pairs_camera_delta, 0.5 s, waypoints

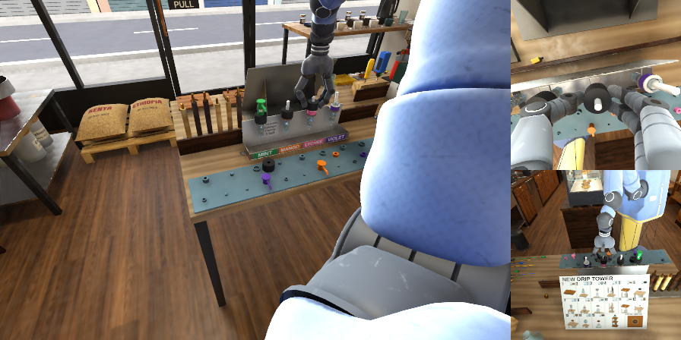R 223 -267 900, 3 74 67, 99 -9 6, 36, tips 0 -30 176, 15 29 178, -15 29 178. Base. Camera 1373, 0 -75 -66

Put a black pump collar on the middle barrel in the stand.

position x=+1 y=+6 z=+2 rotation rx=+0.1 ry=-35.9 rz=-31.6 grip=-15 thumb thumb_x=+0 thumb_y=+10 thumb_z=-3 index index_x=+0 index_y=-8 index_z=-2 middle middle_x=+0 middle_y=-7 middle_z=-2 | base forward=+0 left=+0 turn_left=+0.0
